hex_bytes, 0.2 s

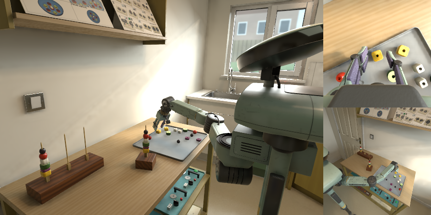R -15 517 1343, -26 87 42, 85 0 53, 50. Base. Camera 574, 0 27 96, 100 -1 0

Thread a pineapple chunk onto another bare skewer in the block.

7957F98BF800800800961800800800
